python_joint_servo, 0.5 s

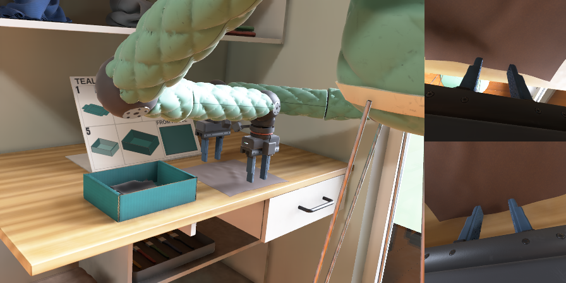R joints 29 40 -41 91 47 -90 -139, 755 -337 831, 0 0 -100, 17 98 0, 45. L joints 55 -1 -96 86 55 -83 80, 545 -300 830, 0 0 -100, -18 -98 0, 43. Torso joints 885. Base. Camera -83 670 1221, 62 -74 -25, -75 -65 7
right.servo_j([0.505, 0.690, -0.719, 1.585, 0.822, -1.568, -2.423])
right.gripper.move(0.045)
left.servo_j([0.962, -0.014, -1.670, 1.499, 0.959, -1.453, 1.403])
left.gripper.move(0.043)
torso.move(0.885)
base.move(0.000, 0.000, 0.000)

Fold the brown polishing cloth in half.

right.servo_j([0.499, 0.680, -0.728, 1.558, 0.812, -1.542, -2.432])
left.servo_j([0.951, -0.020, -1.684, 1.471, 0.949, -1.433, 1.395])
